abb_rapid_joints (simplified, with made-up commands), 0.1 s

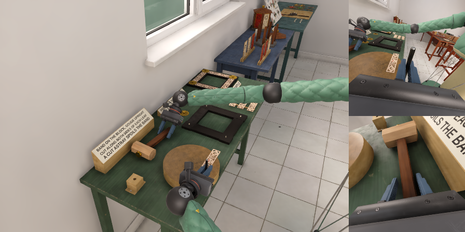R joints 64 16 -65 59 -78 61 -61, 986 77 800, 4 76 -64, 100 -6 0, 48. L joints 13 59 -13 111 -43 69 -74, 635 323 950, -2 -98 -17, -100 2 0, 8. Torso joints 627. Base. Camera 375 1005 1688, 42 -71 -57, -86 -50 -1
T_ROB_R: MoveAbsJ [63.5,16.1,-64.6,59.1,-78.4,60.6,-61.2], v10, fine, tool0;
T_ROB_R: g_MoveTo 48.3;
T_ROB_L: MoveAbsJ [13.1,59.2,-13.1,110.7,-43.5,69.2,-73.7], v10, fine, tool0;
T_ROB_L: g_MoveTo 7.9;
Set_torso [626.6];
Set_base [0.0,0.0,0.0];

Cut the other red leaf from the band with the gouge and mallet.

T_ROB_R: MoveAbsJ [63.6,15.8,-64.6,58.6,-78.1,61.1,-61.8], v20, fine, tool0;
T_ROB_R: g_MoveTo 27.3;
T_ROB_L: g_MoveTo 0.0;
Set_base [0.0,0.1,0.0];
